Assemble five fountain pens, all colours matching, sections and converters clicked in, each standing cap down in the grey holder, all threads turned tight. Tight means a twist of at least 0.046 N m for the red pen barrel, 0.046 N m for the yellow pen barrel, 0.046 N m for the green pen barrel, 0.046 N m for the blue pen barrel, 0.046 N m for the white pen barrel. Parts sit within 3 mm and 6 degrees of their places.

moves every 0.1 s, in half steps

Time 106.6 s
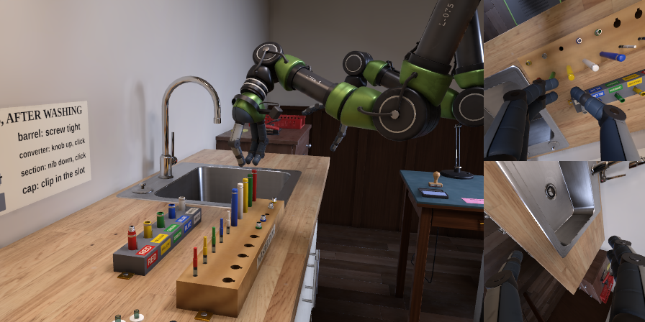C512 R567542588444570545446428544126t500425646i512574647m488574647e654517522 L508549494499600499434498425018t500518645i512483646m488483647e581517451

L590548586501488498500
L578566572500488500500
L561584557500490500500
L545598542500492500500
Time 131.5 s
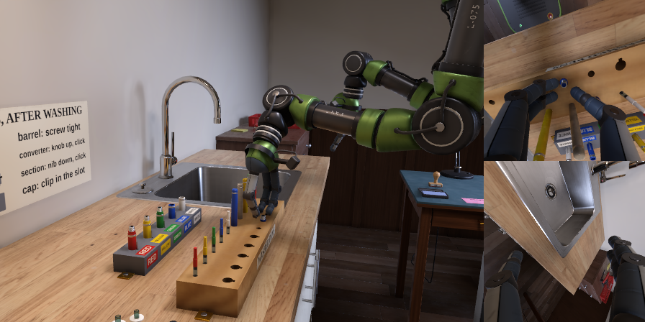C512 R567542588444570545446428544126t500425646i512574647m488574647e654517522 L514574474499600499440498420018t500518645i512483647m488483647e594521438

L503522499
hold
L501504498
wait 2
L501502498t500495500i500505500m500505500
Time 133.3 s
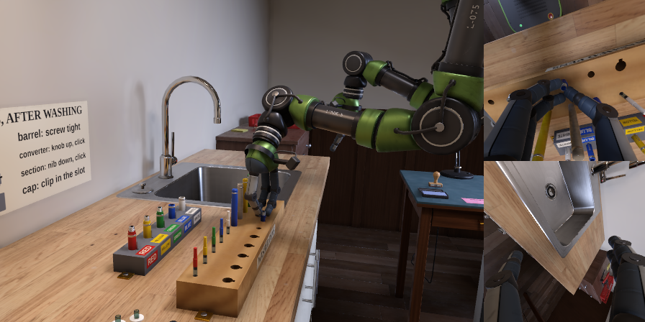C512 R567542588444570545446428544126t500425646i512574647m488574647e654517522 L514572474500600499441499419000t500507644i512488647m488496644e594521438

L497396501500504500500t500495498
L489380503501510498500i500510496
L478378505501514498500
L464392508500516496500
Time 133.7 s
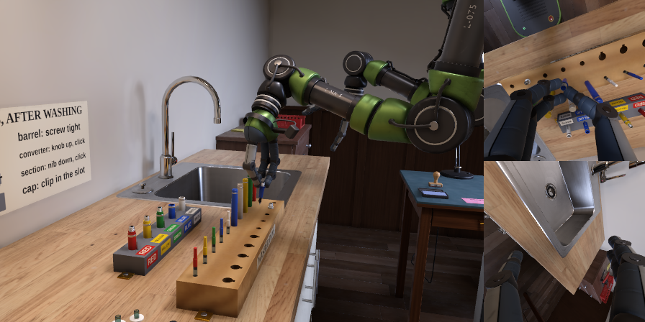C512 R567542588444570545446428544126t500425646i512574647m488574647e654517522 L512555474500600499437499422000t500508644i512489647m488497644e591520440

L453412511500514496500
L441440515500514496500
L429462519502514497500
L411490525502518497500
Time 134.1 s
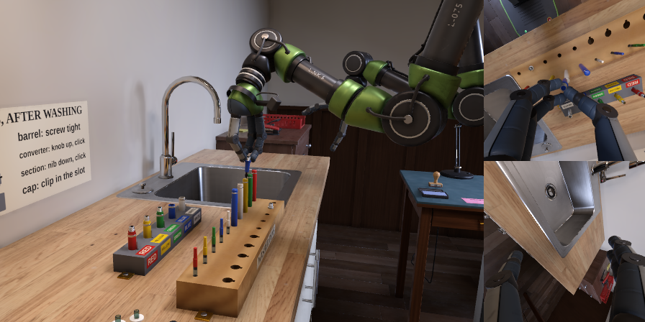C512 R567542588444570545446428544126t500425646i512574647m488574647e654517522 L503543477502600500431502428000t500508644i512489647m488497644e581518445

L396510527502520497500
L387532531502522497500
L384548531502522497500
L387558531502520497500
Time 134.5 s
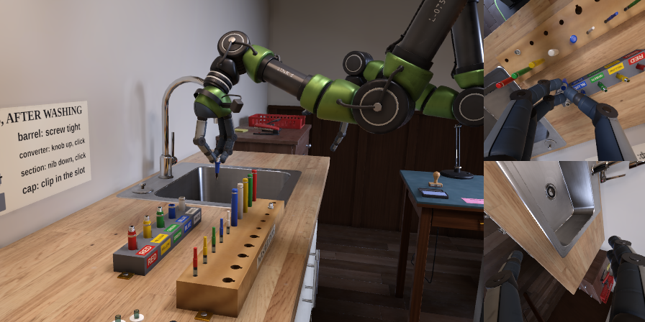C512 R567542588444570545446428544126t500425646i512574647m488574647e654517522 L485547482505600500423504436000t500508644i512489647m488497644e568513451

L395558529501518498500
L410550524501514498500
L428540521
L451528514502506501500
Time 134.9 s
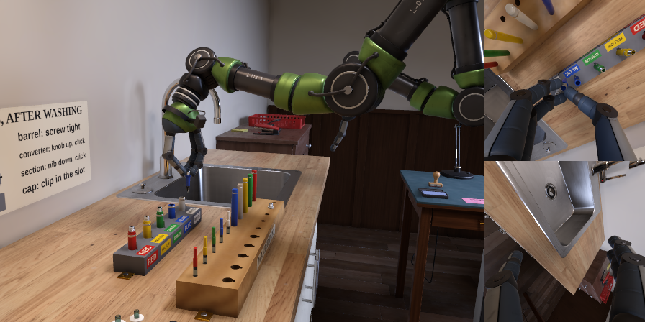C512 R567542588444570545446428544126t500425646i512574647m488574647e655517522 L469555486508600500418506443000t500508644i512489647m488497644e556505456

L470520507
L486510503
L494504501
hold
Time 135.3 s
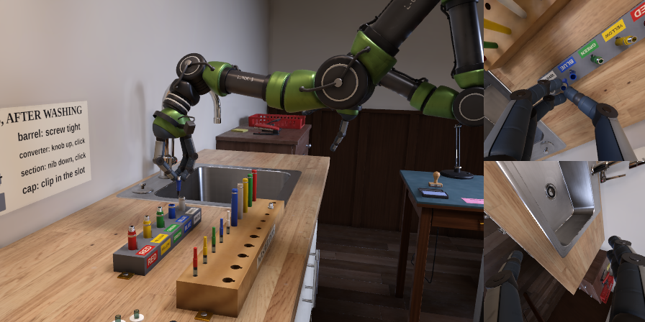C512 R567542588444570545446428544126t500425646i512574647m488574647e655517522 L465558487507600500417506444000t500508644i512489647m488497644e552503457

hold
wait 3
L496500495
L491500492498500499500
L483504489497500498500
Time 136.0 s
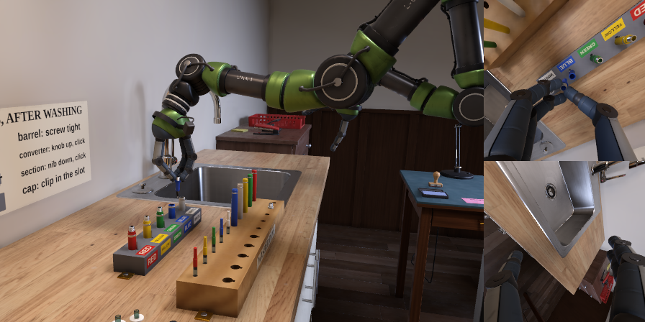C512 R567542588444570545446428544126t500425646i512574647m488574647e655517522 L464558487507600500417506444000t500508644i512489647m488497644e552503457

L481510488495500497500
L485514491
L490516494
L496520495
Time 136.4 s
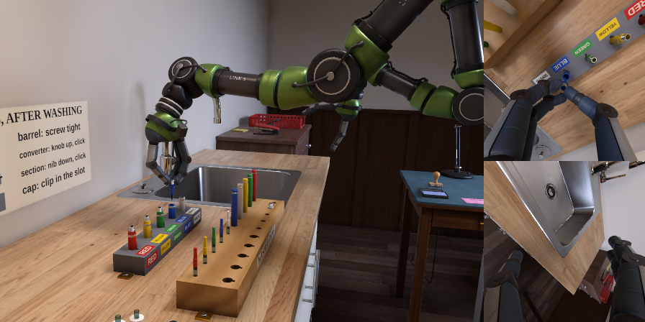C512 R567542588444570545446428544126t500425646i512574647m488574647e655517522 L461560485509600498417506444000t500508644i512489647m488497644e549500458

L499524497t500496499i500511496
L502528497
L503530499
L503530499
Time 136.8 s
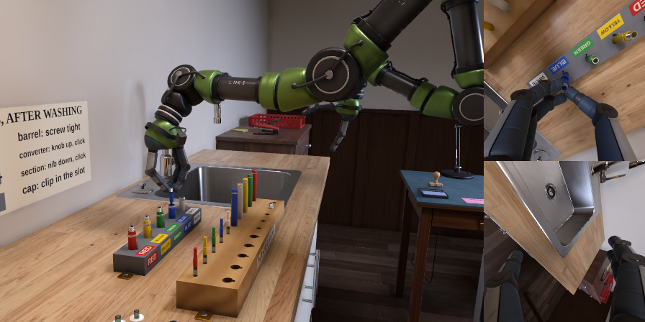C512 R567542588444570545446428544126t500425646i512574647m488574647e655517522 L461565485509600498417506444000t500509645i512490647m488497644e548500458

L503528499t500494497i500509496
L501526498
L501524498
L501522498
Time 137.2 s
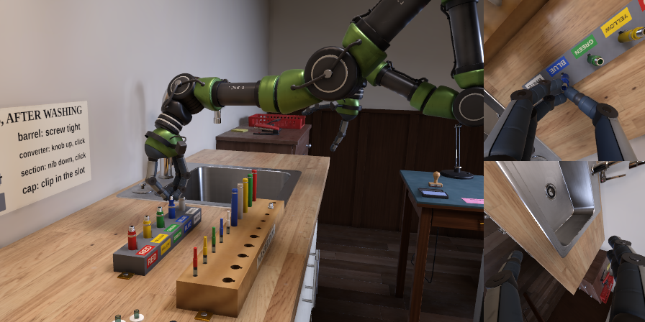C512 R567542588444570545446428544126t500425646i512574647m488574647e655517522 L461570485509600498417506444000t500508645i512490647m488497644e547499459

L503518499
L504512498
hold
hold
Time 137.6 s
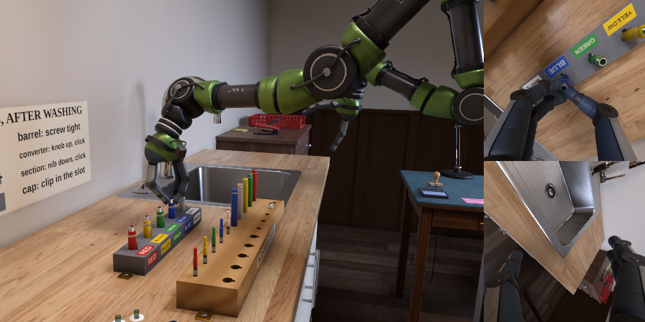C512 R567542588444570545446428544126t500425646i512574647m488574647e655517522 L461572485509600498417506444000t500508644i512489647m488497644e547499459

hold
hold
Lt500498499i500505498
L503502499t500501500i500501500m500501500
Lt500502500i500499500m500498500
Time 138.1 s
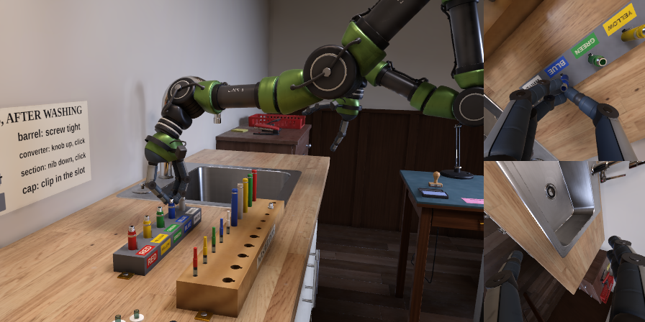C512 R567542588444570545446428544126t500425646i512574647m488574647e655517522 L461572485509600498417506444000t500509644i512489647m488498644e547499459

L504500498t500503500i500497500m500497500
Lt500504500i500496500m500495500
L504498498t500509501i500492500m500489501
L501490498t500511501i500491500m500488502
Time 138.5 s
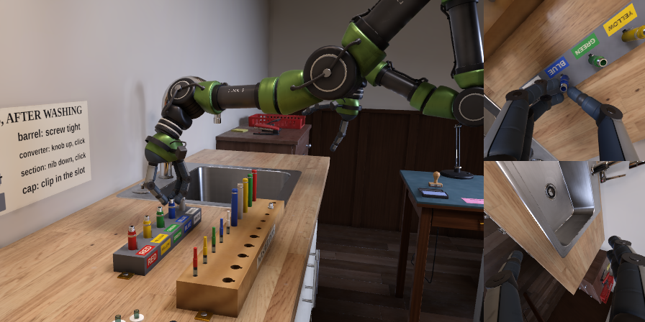C512 R567542588444570545446428544126t500425646i512574647m488574647e655517522 L461572485509600498417506444011t500515645i512483647m488491644e547499459

L503480499501500503500t500507501i500495500m500489502
L509474501501500506500i500499500
L515472502504500509500m500496501
L526478504503500511500
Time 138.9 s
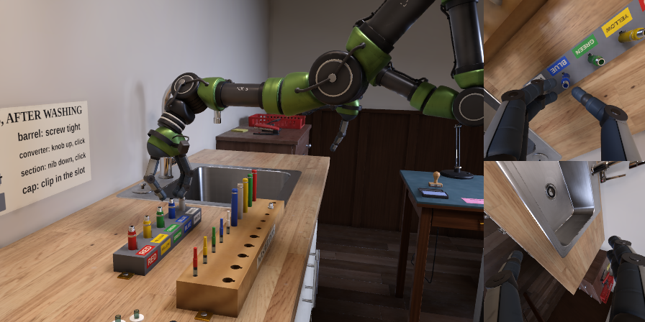C512 R567542588444570545446428544126t500425646i512574647m488574647e655517522 L462568486506600499417504444022t500520645i512480647m488482646e550501458

L534486507504500512500
L532494506
L523498505501500506500
L512502503
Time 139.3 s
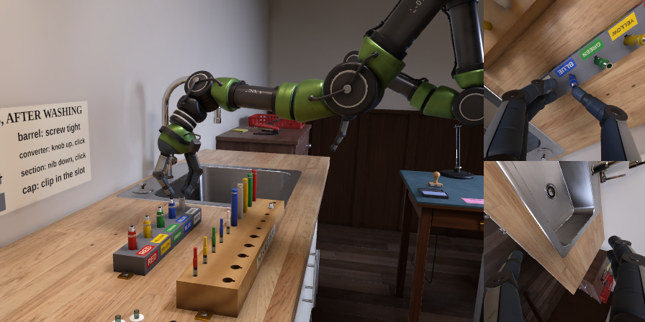C512 R567542588444570545446428544126t500425646i512574647m488574647e655517522 L466567487501600500417501444022t500520645i512481647m488482646e556506456

L506508501
L503512499
L504514498
L505518496t500501500
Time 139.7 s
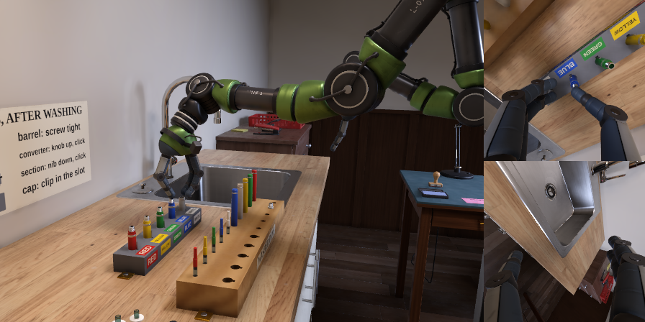C512 R567542588444570545446428544126t500425646i512574647m488574647e655517522 L466568487500600500417500444021t500519645i512481647m488482646e557506456

L508524495
L508532495t500502501
L509536494501500498500t500503502
L509536494t500504503
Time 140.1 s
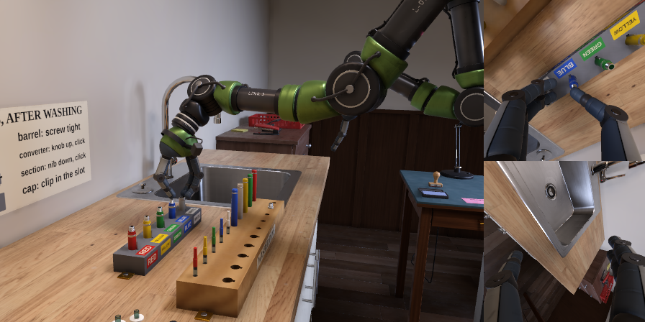C512 R567542588444570545446428544126t500425646i512574647m488574647e654517522 L466569487498600500417498444019t500517643i512481647m488482646e557506456

Lt500505503
Lt500506504
L509534496t500507504
Lt500508504
Lt500509505
L509530496t500503502i500503499m500502499
L509522496t500491497i500511496m500510496
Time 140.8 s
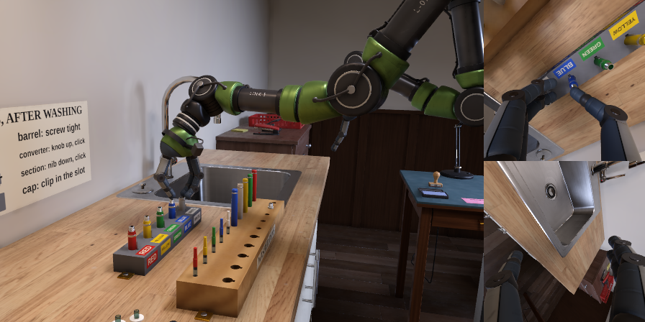C512 R568542588444570545446428544126t500425646i512574647m488574647e654517522 L466569487497600499417497444019t500517644i512481646m488482646e557506456

L509506496t500479490i500520492m500519492
L509482496t500472485i500523490m500523490
L514450500502496497500t500478489i500516493m500516493
L522414502501494498500t500516508i500487506m500487506
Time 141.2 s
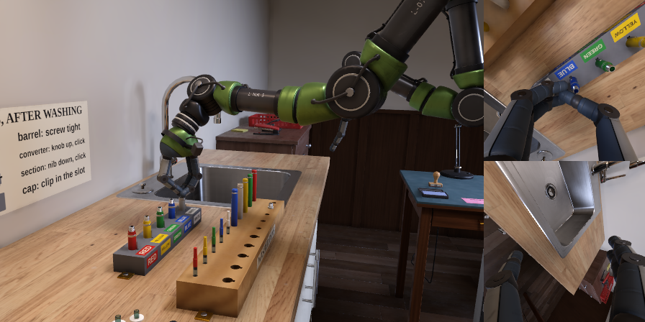C512 R566542588444570545446428544126t500425646i512574647m488574647e654517522 L467567486500600500417500444000t500500636i512497641m488497640e558507455

L543406506500490500500
L565414510500488500500
L587428516500486500500
L609446521500482500500
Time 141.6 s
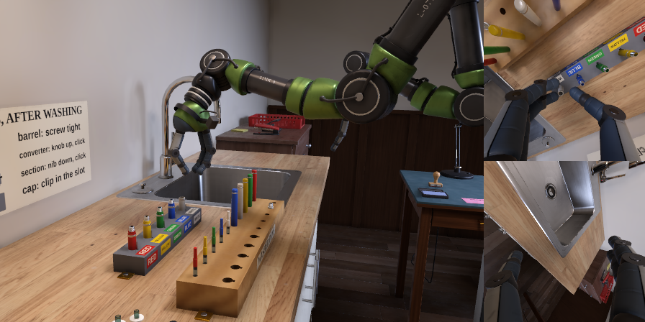C512 R567542588444570545446428544126t500425646i512574647m488574647e655517522 L476553488499600500421499439016t500517645i512484647m488484646e564510455

L628466525498480499500
L639486527498478499500
L641508527498478499500
L637530526500478500500
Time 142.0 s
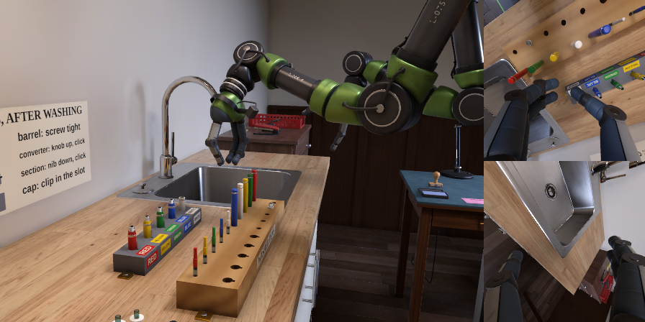C512 R567542588444570545446428544126t500425646i512574647m488574647e655517522 L497549492499600499429499430018t500518645i512483647m488483646e576515453

L625552523500480500500
L606572519500482500500
L580586515499484497500
L559598511499486497500
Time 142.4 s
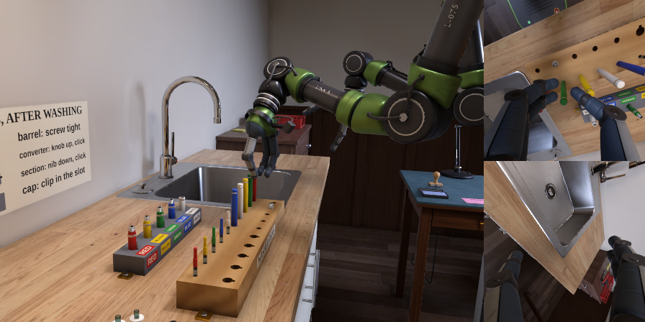C512 R567542588444570545446428544126t500425646i512574647m488574647e654517522 L515559496498600499436498423018t500518645i512483647m488483646e586518449

L538596507501488498500
L522584502
L513562498500496500500
L506540499
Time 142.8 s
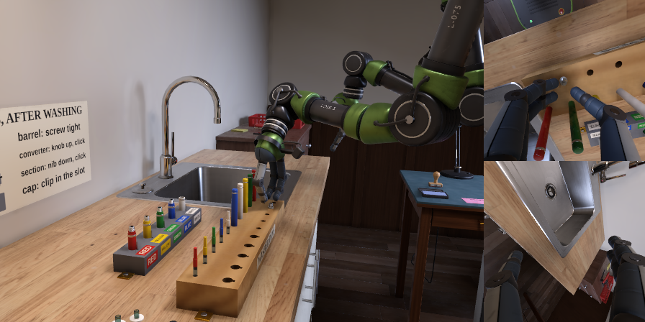C512 R567542588444570545446428544126t500425646i512574647m488574647e654517522 L520573497499600499441499420018t500518645i512483647m488483646e588519447

L503522499
hold
L501504498
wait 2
Lt500496500i500505500m500505500
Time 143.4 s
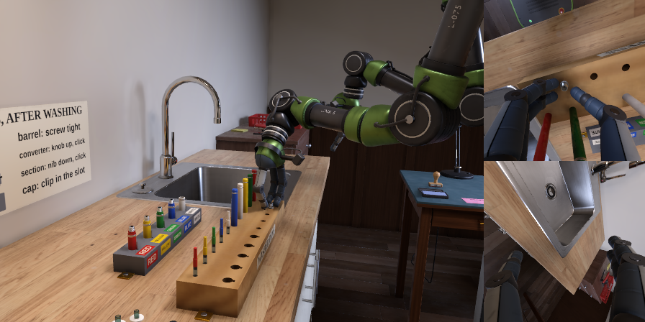C512 R567542588444570545446428544126t500425646i512574647m488574647e654517522 L520576497499600499441499420018t500518645i512483647m488483646e588519448

L501502498
hold
Lt500496500i500505500m500505500
Lt500496500i500505500m500505500
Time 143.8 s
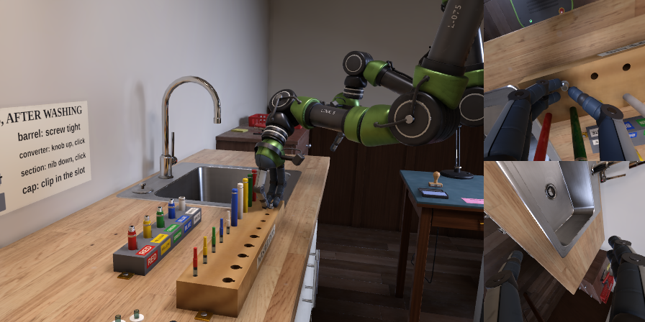C512 R567542588444570545446428544126t500425646i512574647m488574647e654517522 L520576497499600499441499420009t500514645i512488646m488488646e588519448

L500502496i500505500
Lt500496500i500501500m500505500
Lt500501500m500505500
L500496496t500499500i500503499m500501500
